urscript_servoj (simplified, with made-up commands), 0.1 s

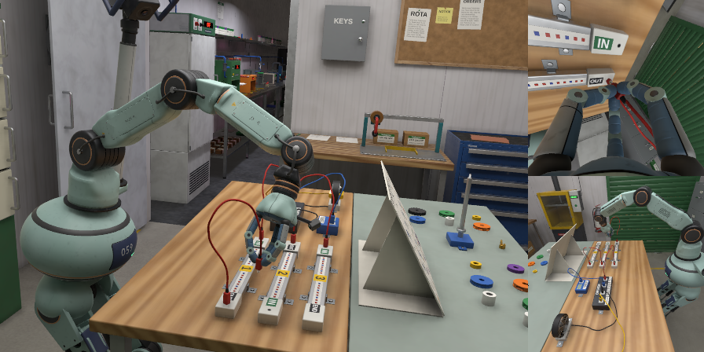R joints 16 45 65 -32 69 101, 550 -294 123, -19 -50 -85, -18 -83 53, 5, tips 0 -8 144, 12 3 145, -12 3 145. Torso joints 276. Base. Camera 754 -1245 561, -21 95 -25, 97 23 5
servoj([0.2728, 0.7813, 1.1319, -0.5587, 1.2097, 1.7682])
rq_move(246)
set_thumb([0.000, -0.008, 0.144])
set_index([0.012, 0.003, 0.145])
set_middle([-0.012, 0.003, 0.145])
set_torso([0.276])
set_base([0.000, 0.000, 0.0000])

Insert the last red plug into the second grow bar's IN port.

servoj([0.2718, 0.9207, 0.9512, -0.6485, 1.2504, 1.8481])
rq_move(255)
set_thumb([0.000, -0.002, 0.140])
set_index([-0.008, -0.002, 0.133])
set_middle([0.009, -0.003, 0.132])
set_base([0.000, 0.000, -0.0001])
